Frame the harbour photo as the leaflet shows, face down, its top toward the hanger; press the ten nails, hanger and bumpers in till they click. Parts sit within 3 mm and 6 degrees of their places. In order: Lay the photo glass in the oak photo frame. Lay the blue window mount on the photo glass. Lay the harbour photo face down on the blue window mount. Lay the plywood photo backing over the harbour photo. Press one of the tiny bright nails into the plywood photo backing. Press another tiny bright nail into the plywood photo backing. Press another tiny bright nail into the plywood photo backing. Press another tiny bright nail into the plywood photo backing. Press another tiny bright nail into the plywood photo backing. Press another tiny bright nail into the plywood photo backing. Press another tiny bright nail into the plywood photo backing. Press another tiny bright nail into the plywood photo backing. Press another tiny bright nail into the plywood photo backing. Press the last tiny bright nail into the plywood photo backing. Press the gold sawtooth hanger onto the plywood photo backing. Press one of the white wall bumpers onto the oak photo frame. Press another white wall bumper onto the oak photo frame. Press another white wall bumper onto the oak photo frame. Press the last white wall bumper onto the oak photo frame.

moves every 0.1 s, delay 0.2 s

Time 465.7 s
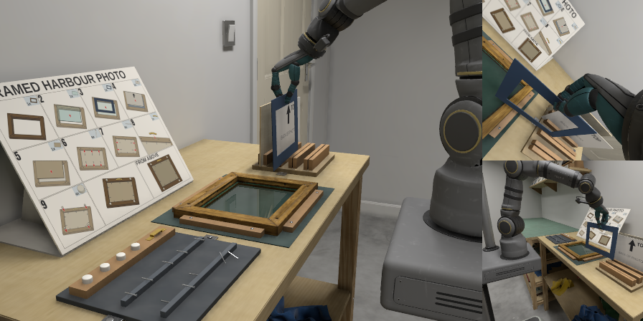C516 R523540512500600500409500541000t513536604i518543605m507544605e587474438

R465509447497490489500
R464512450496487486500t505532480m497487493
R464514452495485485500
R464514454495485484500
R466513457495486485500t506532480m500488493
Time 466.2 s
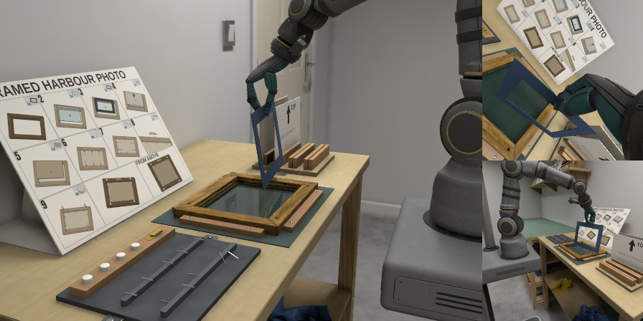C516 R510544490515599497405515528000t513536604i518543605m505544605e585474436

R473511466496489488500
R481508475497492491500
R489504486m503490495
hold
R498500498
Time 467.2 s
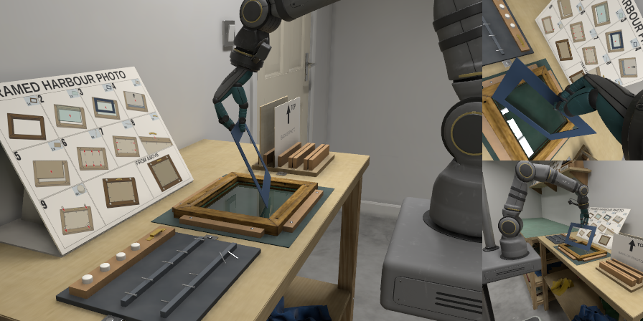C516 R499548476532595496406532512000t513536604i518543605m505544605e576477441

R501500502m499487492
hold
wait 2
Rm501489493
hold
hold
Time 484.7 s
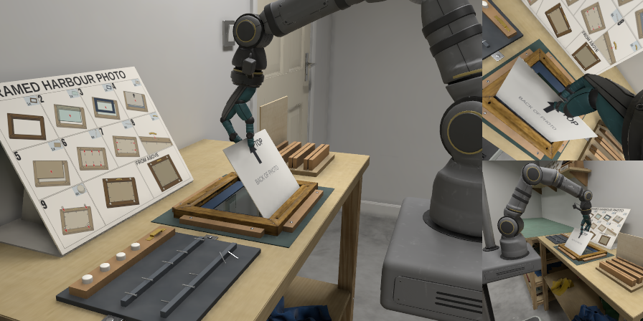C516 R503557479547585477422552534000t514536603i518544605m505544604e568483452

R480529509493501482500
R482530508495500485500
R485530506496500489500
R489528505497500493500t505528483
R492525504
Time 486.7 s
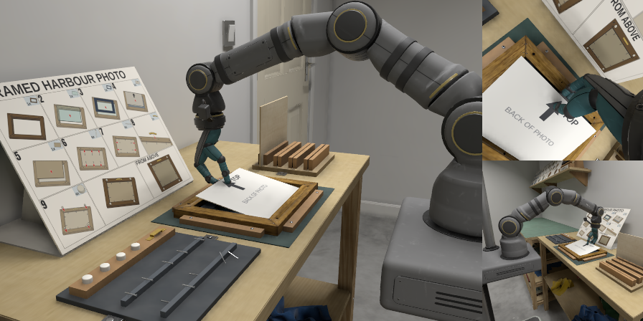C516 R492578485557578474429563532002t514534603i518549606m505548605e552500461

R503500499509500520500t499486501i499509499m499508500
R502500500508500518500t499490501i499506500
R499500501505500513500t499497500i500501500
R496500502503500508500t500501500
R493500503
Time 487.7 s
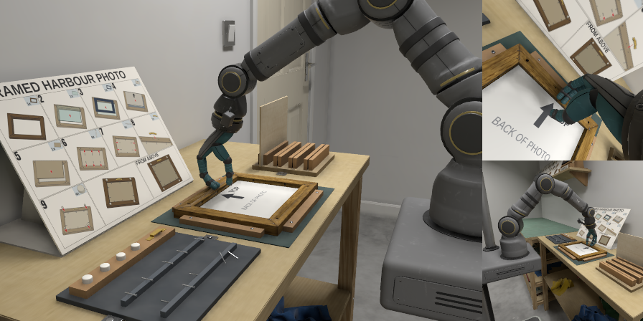C516 R489579486532594486415535539022t513522604i518557605m504557605e561489457

R503475507501500502500t500504500i500497500m500496500
R507464515502500505500
R515454530504500508500t500501500m499500500
R521448543505500512500t500506498i500497499m500497499
R527444554506500514500t500501500i500499500m500499500
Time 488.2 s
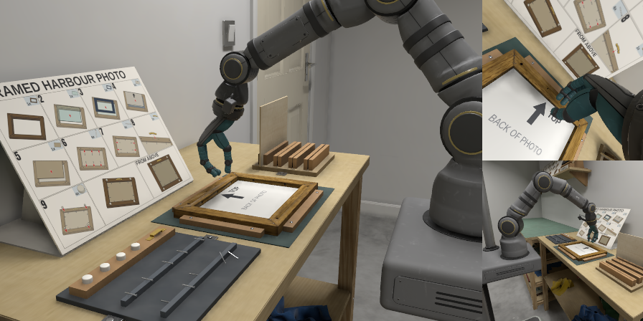C516 R490569490528595488413530539016t513525604i518554605m504553605e566486455

R529444559507500515500t500504499i500498499m500498499
R531445562507500515500t501510497i499494499m500497499
R531450564507500515500t500498501i500501501m500501501
R532461568505500512500t500500501i500501500m500500501
R533474572504500508500t499493502i500503501m500502501e516513529
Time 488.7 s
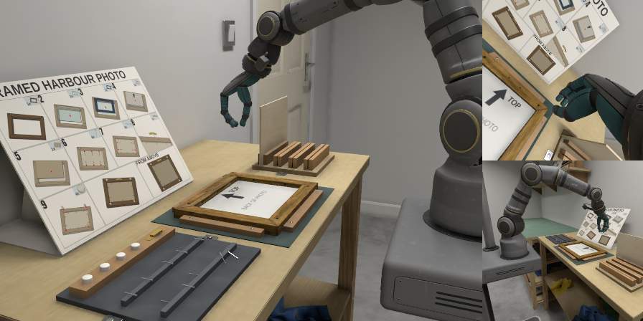C516 R501547513508600497409508541005t514533602i517550604m504551604e579481455

R534488576
R536497579501500502500
R535502578
R533505574
R527505559
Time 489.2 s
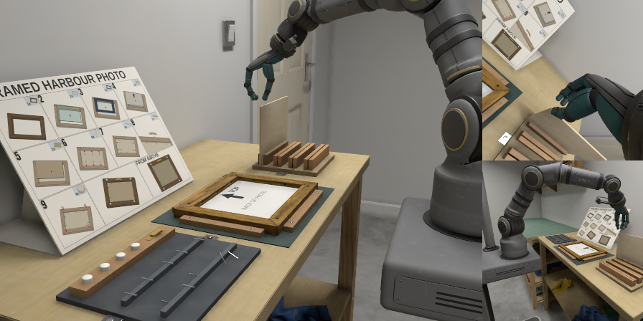C516 R515541543501600500409501541014t513526604i517553605m504552605e583490470

R519504542
R511501524
hold
hold
hold
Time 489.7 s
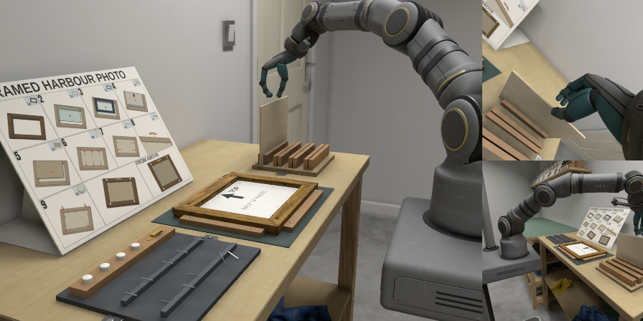C516 R523542559500600500409500541014t513526604i517553605m504553605e581503481

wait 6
R500503499
R500507499
R500514499
R500519499
R500519499500501501500
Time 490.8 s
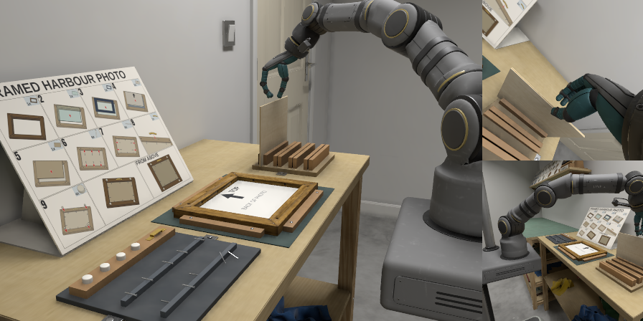C516 R523543559500600500409500541014t513526604i517553605m504553605e581503481

R500515499
R500509499
hold
hold
Rt500503500i500498500m500497500
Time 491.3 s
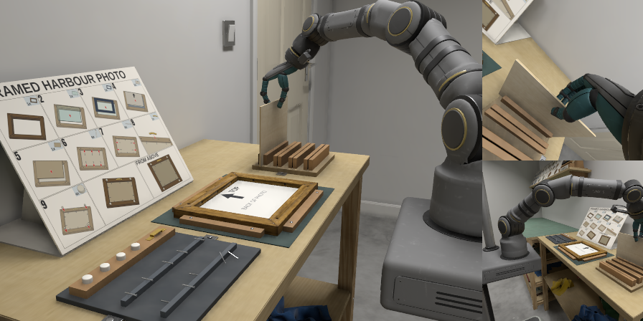C516 R523550559500600500409500542014t513526604i517553605m504553605e583502481

Rt500505500i500496500m500495500
Ri500496500m500495500
Rt500504500i500495500m500494500
Rt500504500i500495500m500494500
Rt500504500i500495500m500495500
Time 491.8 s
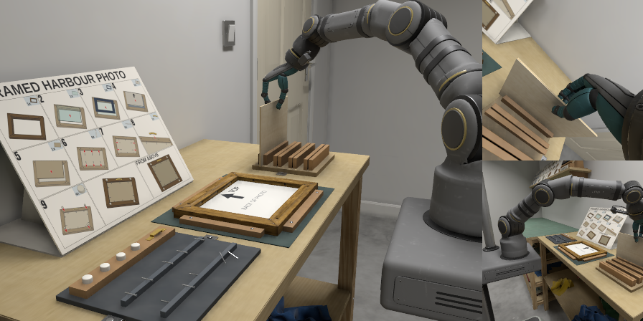C516 R523550559500600500409500542006t513530604i517549605m504548606e583502481

Rt500499500i500495500m500499499
Rt501507498i500496499m500496498
Rt502521491i499489494m500492496
Rt504532482i499482489m501489493
R500499500t505534480i499480488m501488493
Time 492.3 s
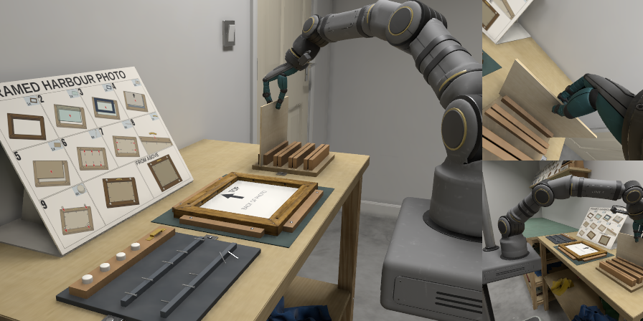C516 R523550559500600500409500542000t513531605i518544606m503544606e583502481

R500494500m501487493
R500487500i499480489
R499478499t505532481
R498473495
R493474482
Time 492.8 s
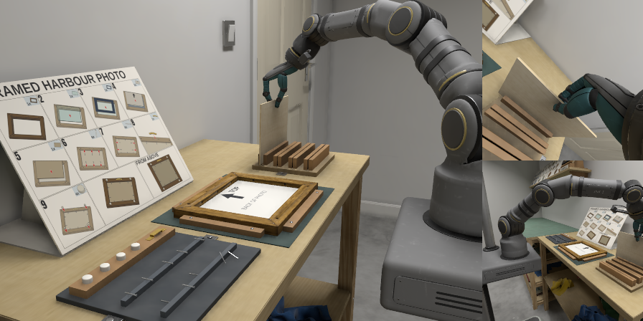C516 R523548559500600500409500542000t512534604i517544605m502544606e582502480

R488480466
R482489449
R479495438
R477499433
R477500431
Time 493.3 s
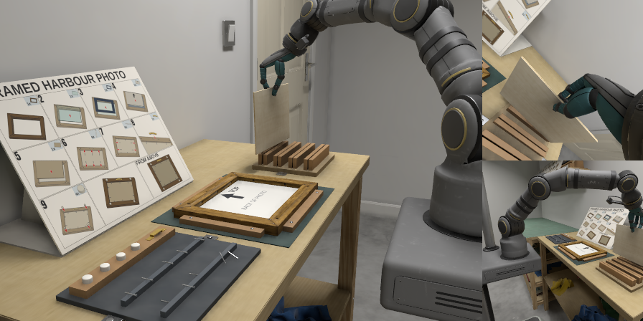C516 R519540548499600501409499542000t513534604i518544605m502543605e584490471

R477500431
R477500431499499499500
R478501432499498498500
R478503433498496496500
R482506436497493492500
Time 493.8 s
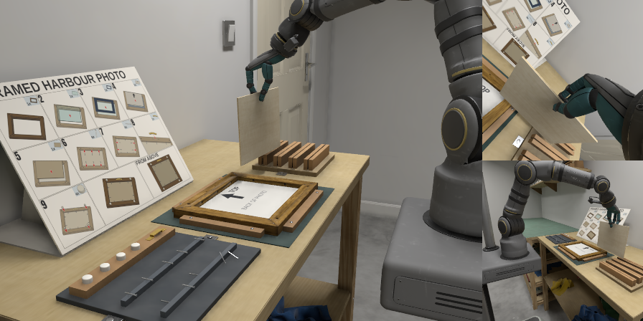C516 R509540521500600501409499542000t513534604i518544605m502543605e585479453

R484509438496490489500t503532481
R487511440496487486500
R488513442496486484500
R489513444496485484500
R490513448495486484500
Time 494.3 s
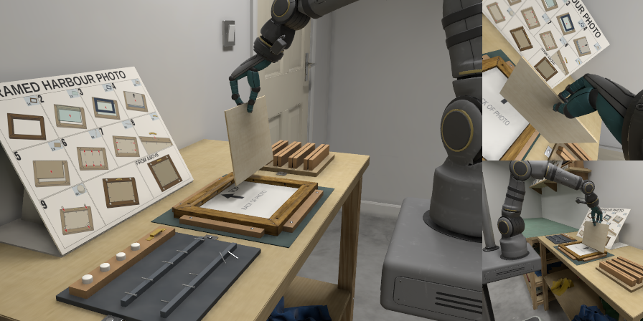C516 R502543495512599497406512531000t513534604i518544605m502543605e582476445

R492510458496489487500
R494507469497492491500
R496504482498495495500
hold
hold
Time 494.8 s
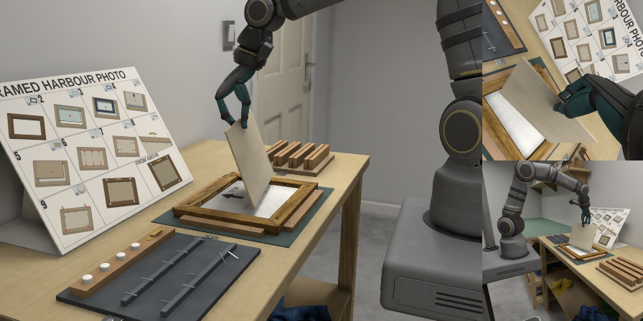C516 R499547477531595496406531514000t513534604i518544605m502543605e578477445

hold
hold
hold
Ri498479488m503487492
R501500501
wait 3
R499500501499498499500
R499500501498496498500
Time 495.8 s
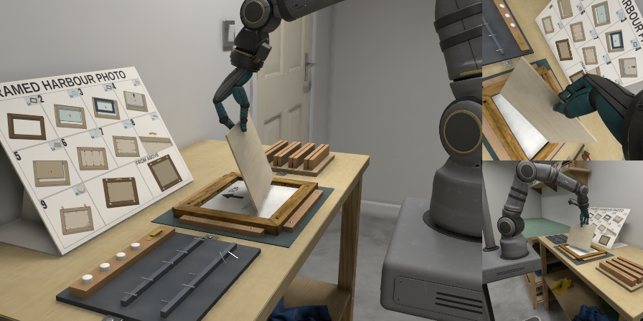C516 R499548476532595496406532512000t513534604i518544605m502543605e578477445

R499503501497494497500
R499506501497493497500e496506513
R501510500e497504511
R503513499499498498500
R506510500500503499500
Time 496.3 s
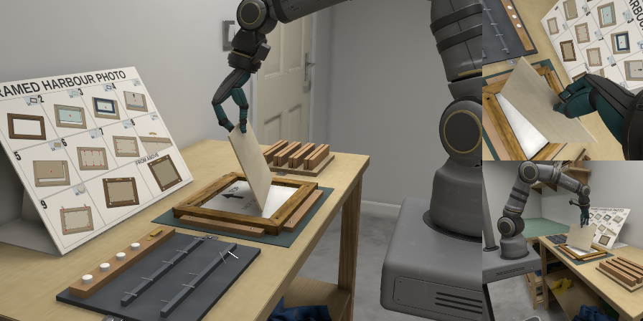C516 R499549476535593495407536505000t513534604i518544605m502543605e577479449

R508507500500507500500t502532481
R510503502500510500500
R510501502500511500500
R510500503500512500500
R510500503500511499500
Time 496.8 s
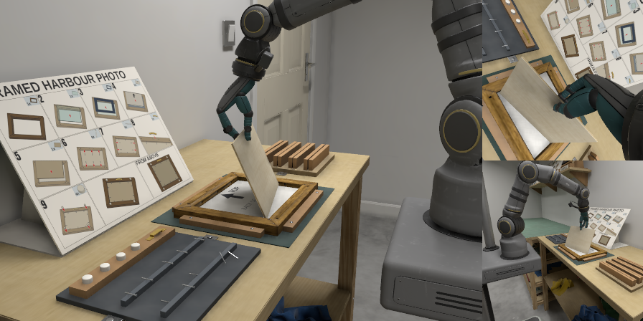C516 R502552476535593492408536513000t512534604i518544605m502543605e578478447

R510500503500511499500
R509500503499510498500
R507501504499509497500
R503503504498508495500
R498505505497506493500
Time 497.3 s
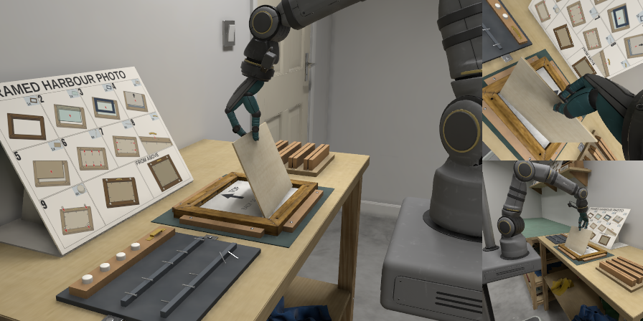C516 R506553477535593486411538526000t512534604i518544605m502543605e580476444

R492507506496503490500
R487509507495502488500
R484511508495501486500
R482516509495503484500
R479520510496504482500
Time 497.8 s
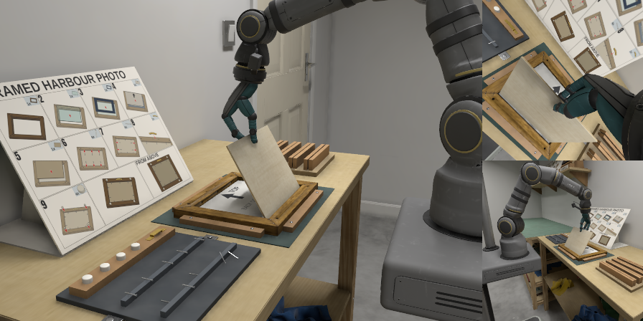C516 R504555479546586479418551528000t512534604i518544605m502543605e573481452

R478525510496505481500
R478527510496505481500
R481530509497504484500
R483531508497502487500
R487529505498501491500t503531482m502485491
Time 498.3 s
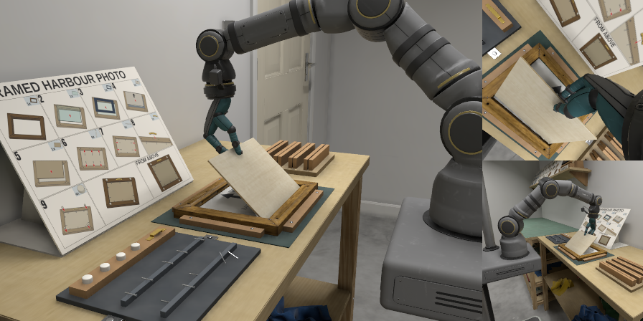C516 R496564483564570470435571528000t512534604i518544605m502543605e555498462

R490527504498500495500
R493523503
R495521503m500486492
R496517503500500500500
R497513502
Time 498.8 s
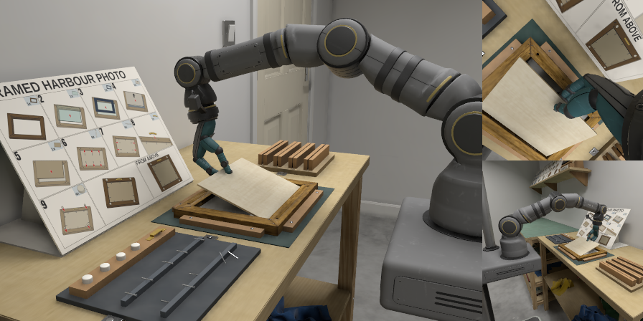C516 R492574484570564468442577527000t512535603i518544605m505544606e546511464

R498508501
Ri498477487m499486492
hold
R500500501
hold
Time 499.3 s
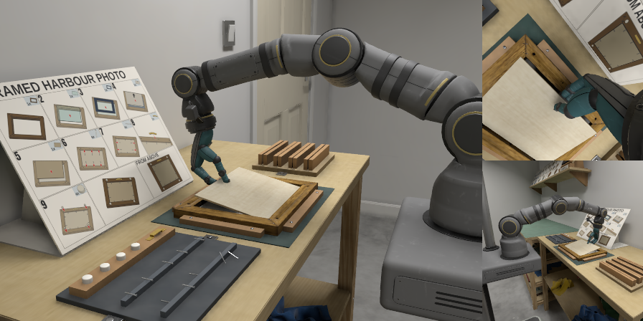C516 R491578485570564468442577527000t512535603i518545605m504545606e545514464

Rt503529483m500485491
R500500501501500502500t501516493i499488494m500492496
R501499500502500505500t499500500i500499500m501500500
R502499500504500508500t500499500i500501500m500501500
R503498499505500512500t500498500i500501500m500501500
R504498498507500515500i500501499m500502499
R505498498508500518500t500498500i500501499m500502499
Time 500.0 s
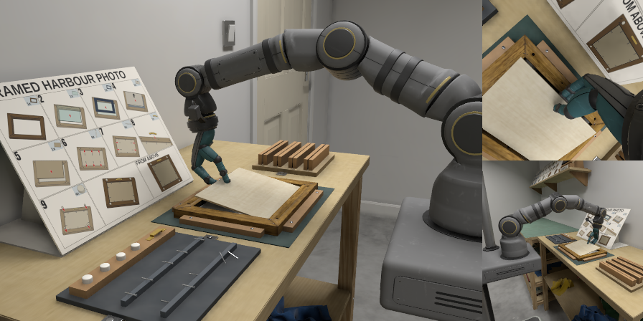C516 R491578485566569470437572529002t512533604i517548606m504547607e548508464

R505498498508500519500t500491500i500507499m500511499
R505499499509500521500t501487500i500510499m499512498e533465494
R504500499509500521500t501488500i500510499m499507499
R503500499509499520500t501496501
R500500499506500516500i500503500
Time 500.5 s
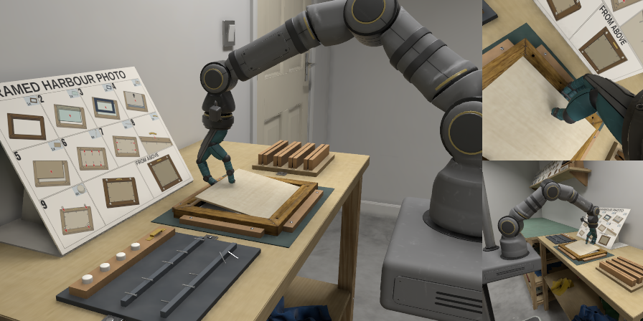C516 R492579484545587480421550537024t512521604i517558604m504558605e560494462

R497500501504500510500i500499501m500499500
R494500503502500505500i500496501
R492500504t500501500m500499500
R493500504501500501500
R494499503m500499500
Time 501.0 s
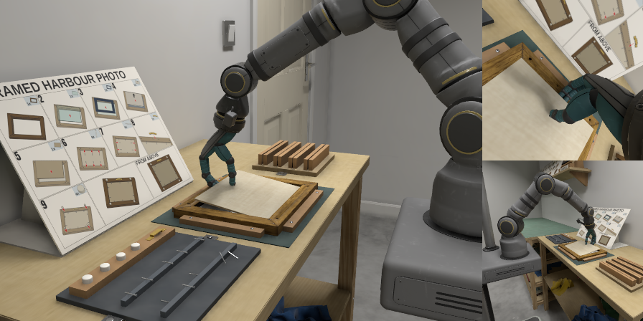C516 R490579485532594486415535539024t513521605i517558605m504557605e564490460

R496496502500500501500
R498491501
R499482501
R500472501
R500468501
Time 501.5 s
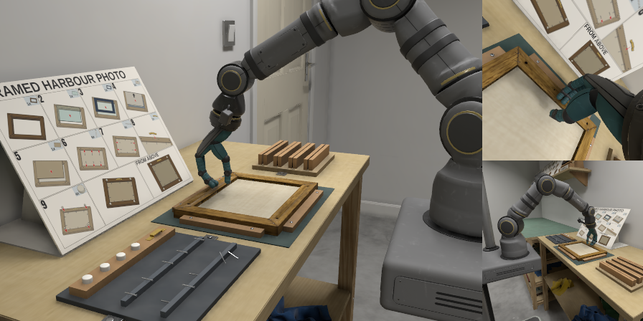C516 R489577486532594486415535539022t513522605i517557605m504556605e564490460

R500471500
R500479500
hold
hold
hold
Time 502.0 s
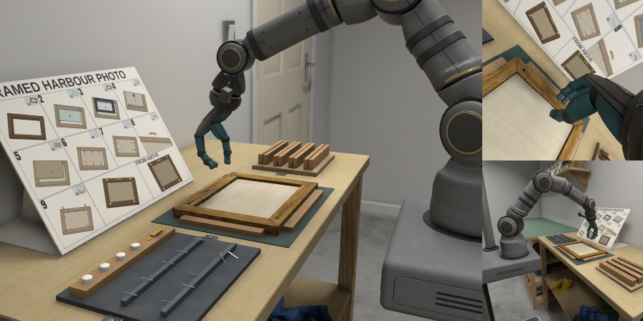C516 R489567486531594486415534539022t513522605i517557605m504556605e566487458

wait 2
Rt500497500i500504501m500497498
Rt500487502i499515502m500487488
Rt500476501i497524501m501482474
Rt500472498i496525498m502485465
Rt500479497i496518497m501493471
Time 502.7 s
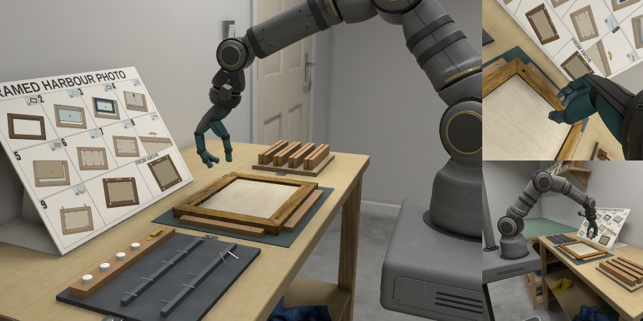C516 R489566486531594486415534539035t513510607i517571608m504544593e566487457

Rm501498486
Rm500499495
Rm500500497
hold
hold
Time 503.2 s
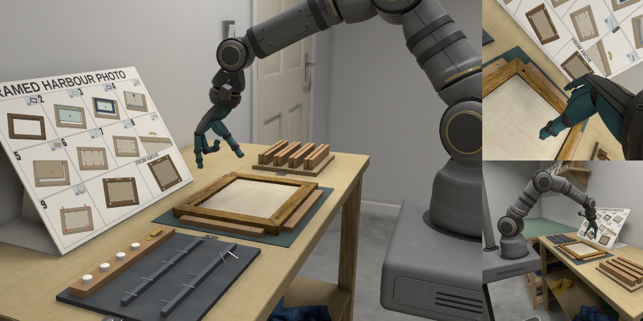C516 R489566486531594486415534539060t513490603i513589604m505536564e566487457

B502507500
B507520500
B512535500
B514542500
B513540500
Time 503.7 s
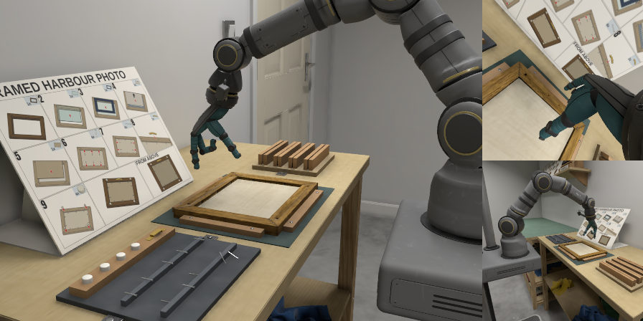C516 R484566480531594486415534539061t513489603i513589604m505537563e561487452

B510530500
B505515500
hold
hold
hold
